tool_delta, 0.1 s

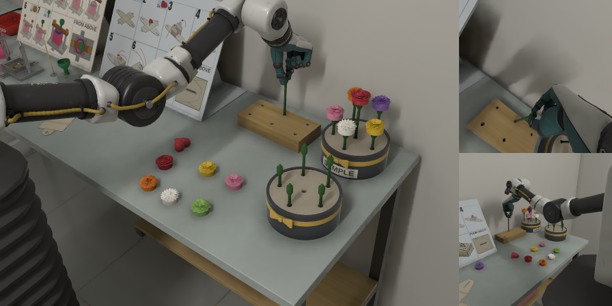R 102 583 1041, 0 100 0, 60 0 80, 0, tips 15 36 124, 16 58 125, 6 44 71, -10 40 63, -21 39 57. Base. Camera 725, -3 61 79, 100 5 0

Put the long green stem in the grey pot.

R500500470500500500499t501509498i501492498m500500497r500500498l500500498
